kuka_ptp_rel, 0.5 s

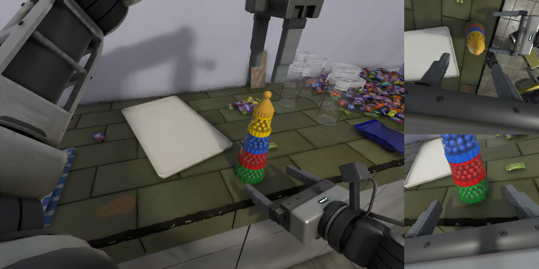R joints 68 39 -92 127 9 -33 -117, 397 66 43, 47 82 -32, 87 -50 0, 104. L joints 119 31 -84 84 114 -112 -163, 431 137 259, 0 0 -100, -68 -74 0, 70. Torso joints 239. Base. Head 34 38. Camera 111 49 356, 65 45 -61, 57 -83 0

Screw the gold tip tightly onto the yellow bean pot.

R: PTP_REL {A1 5.67, A2 8.18, A3 0.01, A4 8.77, A5 5.79, A6 -0.49, A7 -0.40}
L: PTP_REL {A1 4.10, A2 3.94, A3 -3.13, A4 -3.70, A5 0.81, A6 -2.79, A7 -7.49}
